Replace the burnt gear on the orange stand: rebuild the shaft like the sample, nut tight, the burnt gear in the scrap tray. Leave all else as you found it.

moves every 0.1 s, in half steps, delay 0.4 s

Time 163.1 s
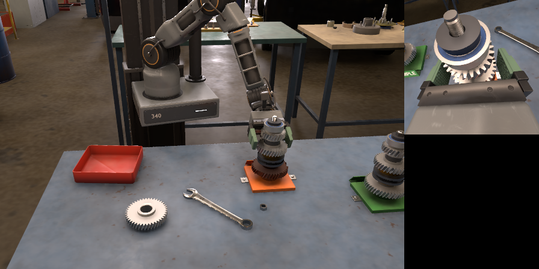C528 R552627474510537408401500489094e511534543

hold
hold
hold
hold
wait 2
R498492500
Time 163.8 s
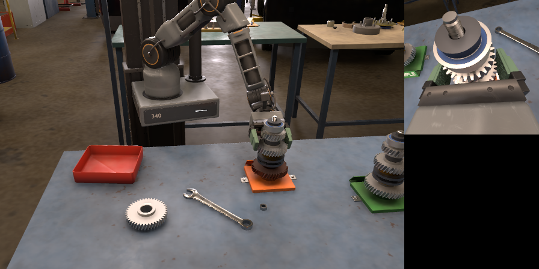C528 R552627474510537408401500489088e511535543

R498482500
R500472500
R500462500
R500454500
R500446500
R500450502
R500466502
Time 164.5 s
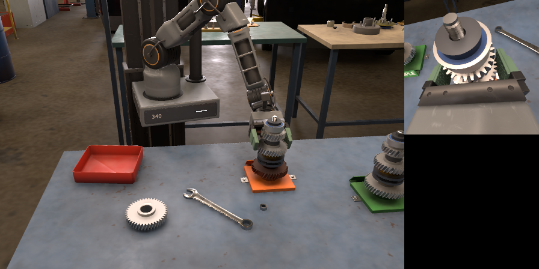C528 R552627474510539409401500489088e510533543

R500476502
hold
hold
hold
R498476502
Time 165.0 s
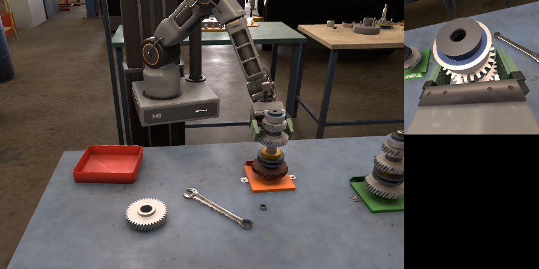C528 R552618474510538408401500489088e507529546

R498458502
R498436502
R498422502
R498412502
R502418502
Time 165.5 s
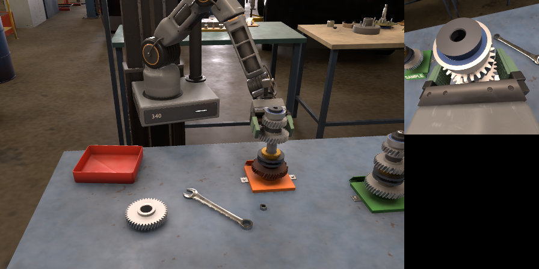C528 R552614474510538408401500489088e505526547

R515438506
R533462512
R558488519
R578510524
R589526527
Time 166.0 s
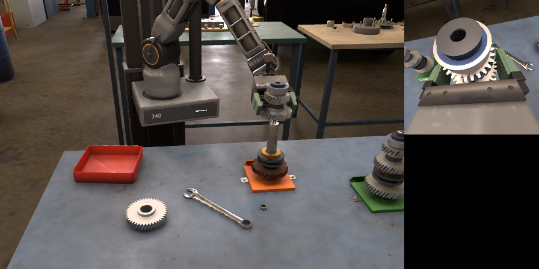C528 R553596474510538408401500489088e496518553

R591534528498498500500
R587544527
R580554524
R568566521498498498500
R558576519
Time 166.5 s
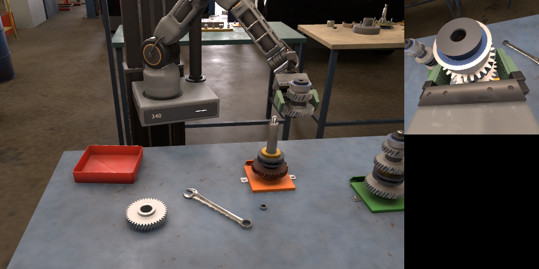C528 R571600479510538408401500489088e505524553

R544584516
R535590512
R523594507
R515594506
R509584505
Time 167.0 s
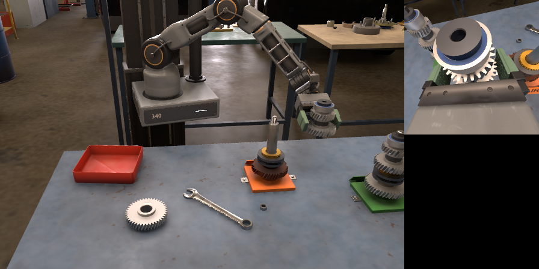C528 R592622485511538408401500488088e525547553

R503568504
R500544502
R498528502
R500514502
R498510502
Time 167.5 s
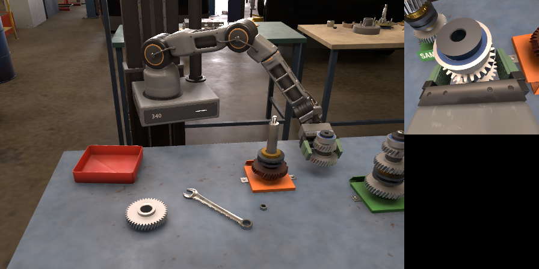C528 R596647486511538408401500488088e533567551

hold
R498500502
hold
hold
R500494502
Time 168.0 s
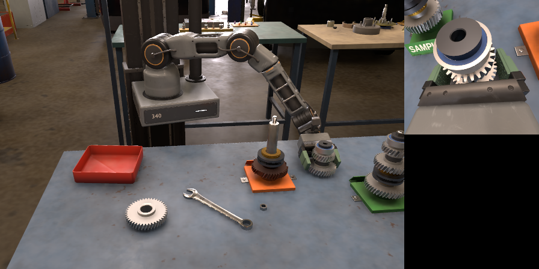C528 R596652486511538408401501488088e534572551

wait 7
R498498500500500500510
hold
hold
R500498502
hold
hold
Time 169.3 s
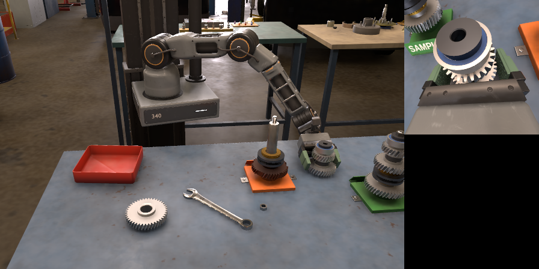C528 R596653486511538408401500488088e534572551

R498502502
R496494514
R495484528
R492470547
R488454561
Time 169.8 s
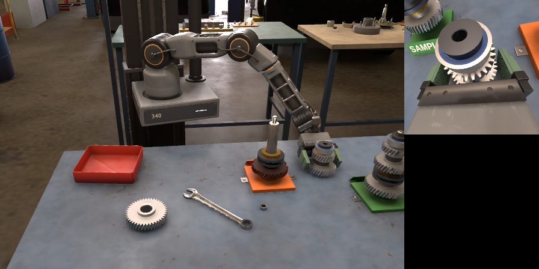C528 R596652487511538408401500488094e534572551

R478442566
R461436556
R440438529
R426446497
R415456467502502500500
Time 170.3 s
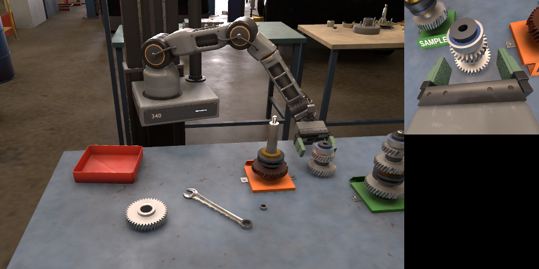C528 R593643500511538408401500488094e533559558

R409464450504502500500
R410470442
R417476441502502502500
R425486440
R435496443502502500500
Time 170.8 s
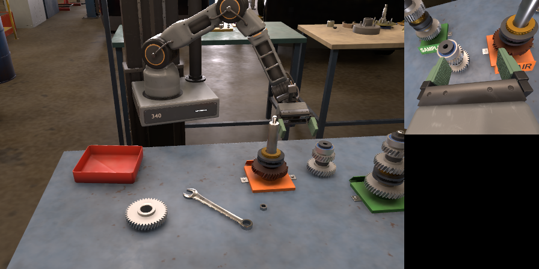C528 R573629497511539409401501488094e522539557

R448510447
R466522453
R481532461
R494534469
R499534476
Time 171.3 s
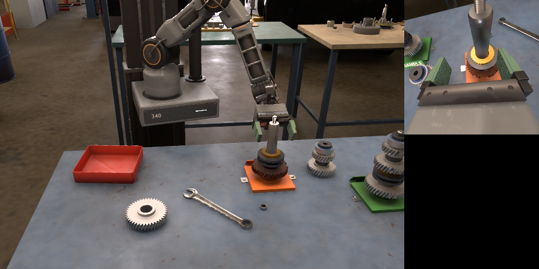C528 R555627482510541409401500489094e512533547

R502526482
R501514492
R500504498
hold
hold
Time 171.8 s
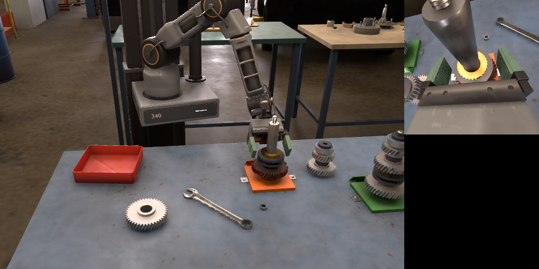C528 R552635474510541409401500489094e514539540

R500500500500500500473
hold
hold
hold
hold
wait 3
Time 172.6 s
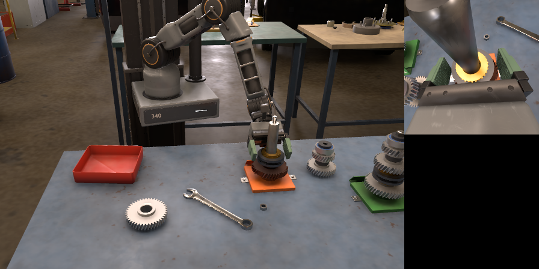C528 R552636473510540409401500489088e514540540

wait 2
R500484500
R500466500
R500438500
R498422502
R500410502
R500408502
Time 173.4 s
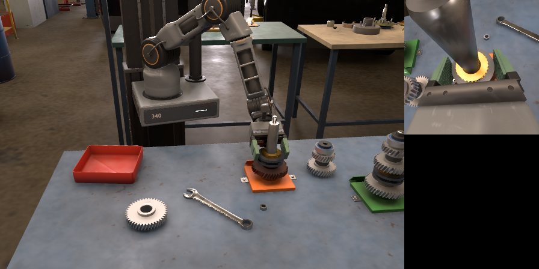C528 R552635473510541409401500489079e513538541

R500408502
R498410502
R498418502
R494428501
R480448501500502500500
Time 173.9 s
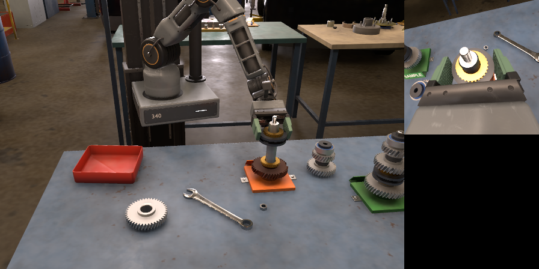C528 R552614473510541409401500489079e503524548

R460470501500506500500
R435494502498508500500
R415514503498510500500
R407530504500512500500
R405538504500514500500
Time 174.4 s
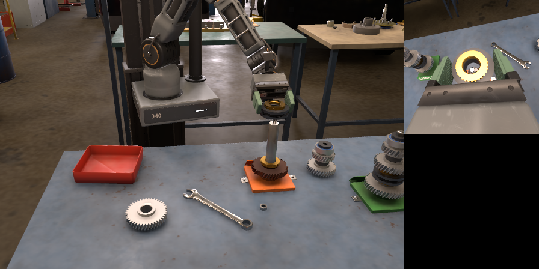C528 R549596474509541409400500490079e493516554

R409546505500512500500
R415556505500510500500
R425570505500510500500
R437578504500510500500
R449586504500508500500
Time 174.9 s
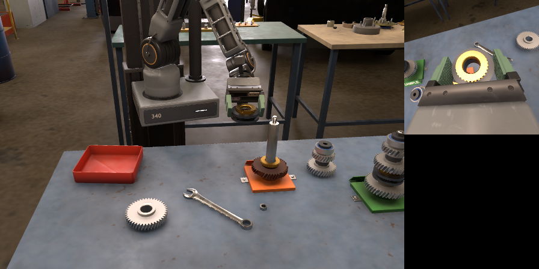C528 R526603474500541409400500500079e487514552

R459590503
R471596504500504500500
R479596503
R488588502
R492578503
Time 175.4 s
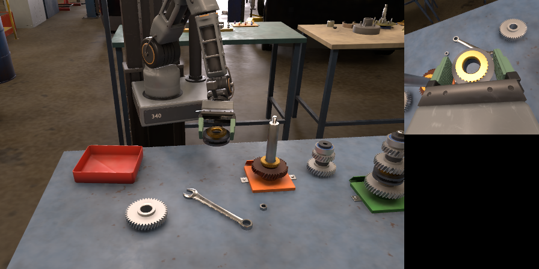C528 R509624474493541409400501508079e495525538

R498554502
R502534502
R500522502
R500516504
hold
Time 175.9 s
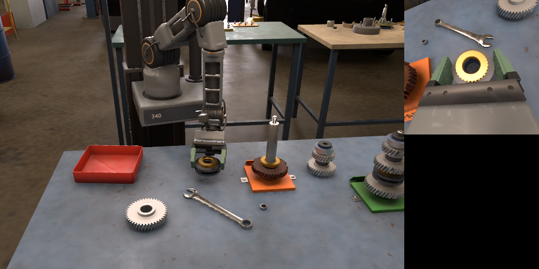C528 R505649474492541409400500510079e504544525

hold
hold
R500498500500500500500
hold
hold
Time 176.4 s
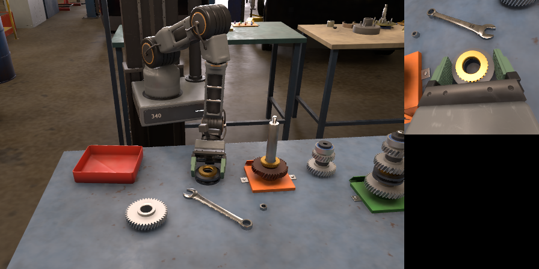C528 R505654475491541409400500510079e506548523

hold
R500496502
hold
hold
hold
R500496500500500500515
R500500498
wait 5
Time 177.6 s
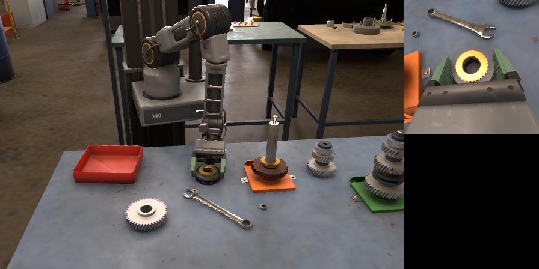C528 R505654475491541409400500510079e506548523

R499494506
R500482514
R507464525
R518450534
R543446540502496500500
R572452539502490500500
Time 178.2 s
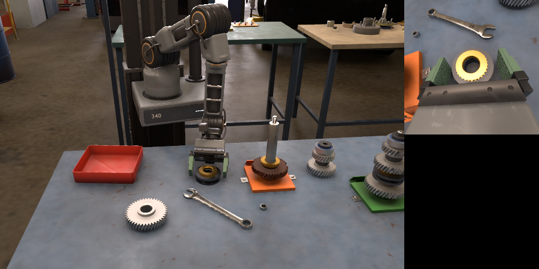C528 R505653476491541409400500510094e506548524

R593460534502488500500
R603472529502486500500
R606482521502486498500
R603488513502486498500
R593492500502488500500
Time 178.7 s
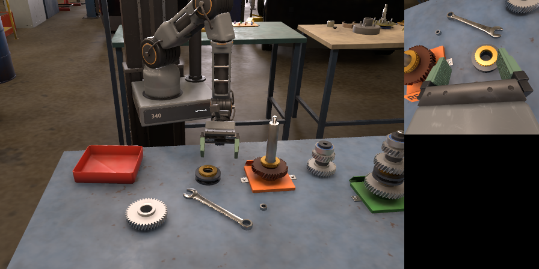C528 R519639486497542409400500504094e509534540

R581494484502490500500
R562500470502492500500
R543504459500494500500
R526506453500496500500
R512508453
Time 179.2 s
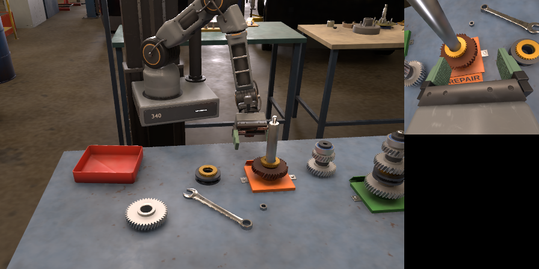C528 R545636488507544410400500493094e514535547

R505508458
R503506464
R501504474
hold
hold
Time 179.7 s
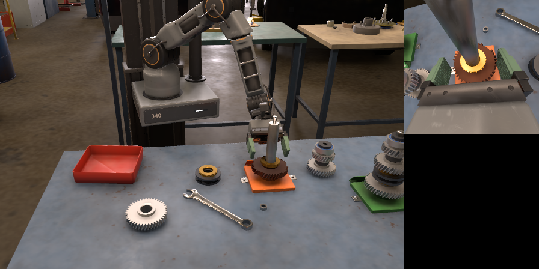C528 R552638476509544411401500490094e515540541

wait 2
R500500500500500500460
R500500500500500500460
R500500500500500500460
R500500500500500500460
R500500500500500500461
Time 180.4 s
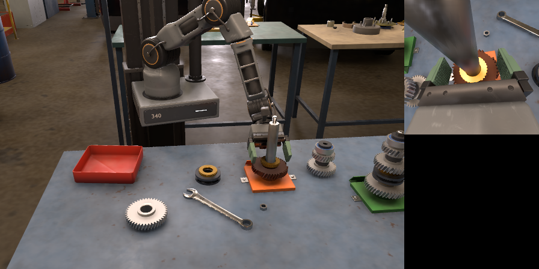C528 R552638473509544411401500490094e515541539

hold
hold
hold
hold
hold
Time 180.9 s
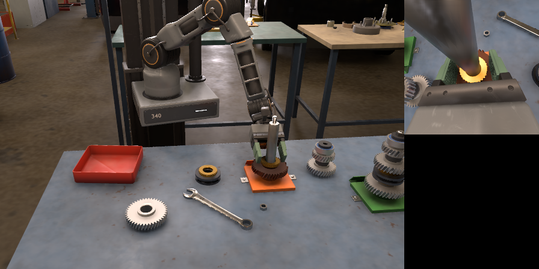C528 R552638473509544411401500490055e515541539

R500484500
R500468500
R500446500
R500430500
R498420500
R498416500
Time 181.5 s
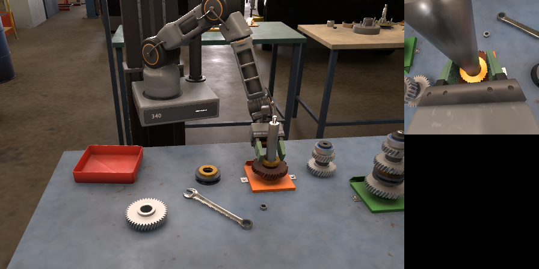C528 R552635473509544411401500490055e513539540

R498416500
R500416500
R500418500
R500422502
R499436510
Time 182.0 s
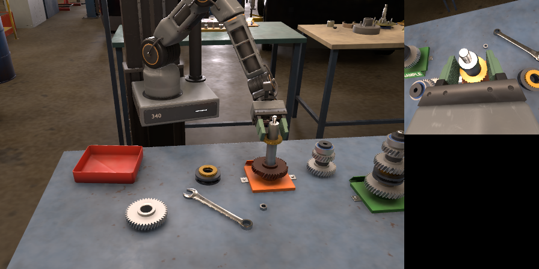C528 R552614473509544411401500490055e503525547

R498458520
R497486540
R494508562
R494528580500502500500
R493542586
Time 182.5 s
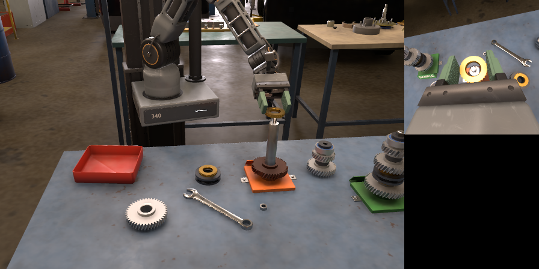C528 R552597475509544411401500490055e494517554

R494556582500502500500
R493566574
R494576562
R495586552
R497592540
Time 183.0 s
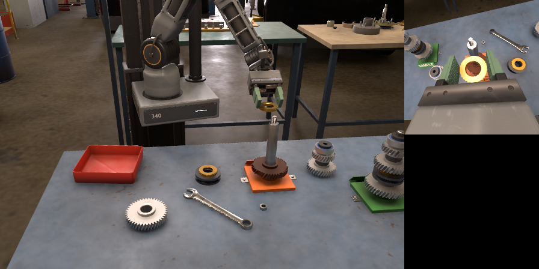C528 R550605496509544410400500491055e497516561

R498594530
R499596522
R500598516
R501590510
R500578504
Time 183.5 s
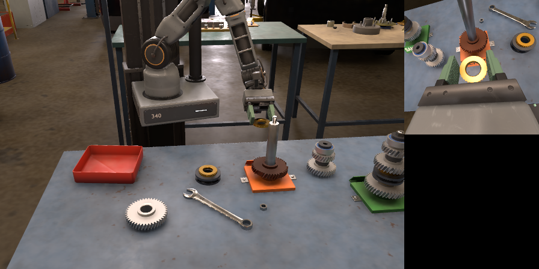C528 R549628509508544410400500491055e513527562

R500556502
R500536502
R500524502
R500518500
hold
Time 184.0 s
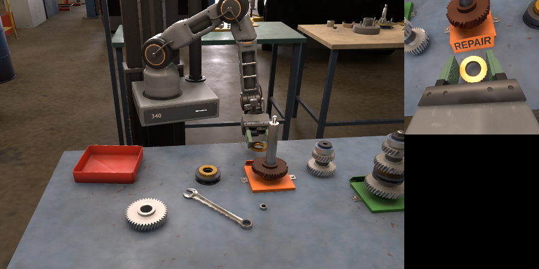C528 R549650511508544410400500491055e527545560

hold
R500502500500502500519
hold
hold
hold
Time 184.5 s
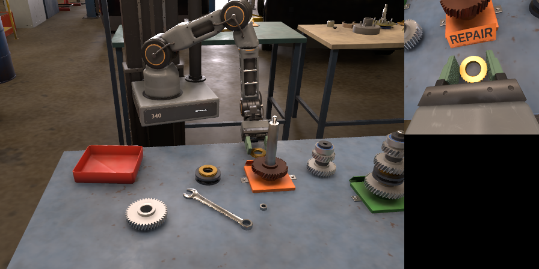C528 R549654511508544410400500491055e528549559

hold
hold
R498498498
R499490490
R501478478500498500500
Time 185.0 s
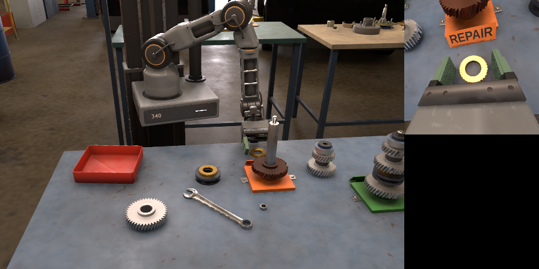C528 R549654511508544410400500492074e529549559

R501464460
R503454444
R504454436
R505456432500498500500
R505466432
R504476434
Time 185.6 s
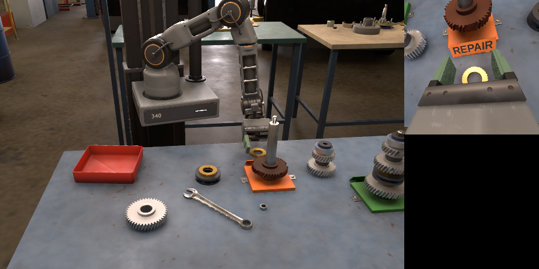C528 R550647503508544410400500491074e524543555

R506486440
R505494446
R504502452
R505506456
R505508462
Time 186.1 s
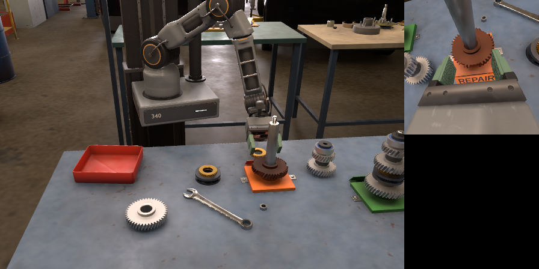C528 R551639487509544411401500490074e517539547

R502506470
R500504482
hold
hold
hold
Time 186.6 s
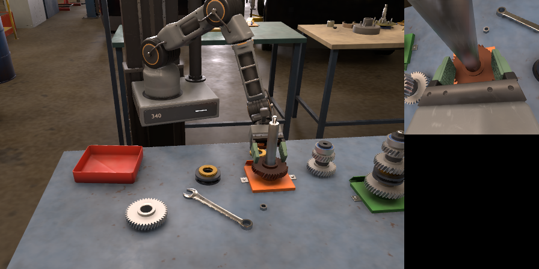C528 R552640474509544411401500490074e516542539

R500498500500500500462
hold
hold
hold
hold
hold
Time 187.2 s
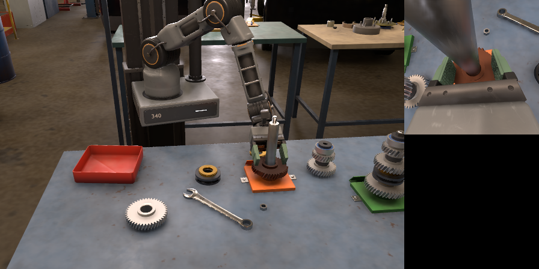C528 R552640473509544411401500490074e515543539

hold
hold
hold
hold
R500490500
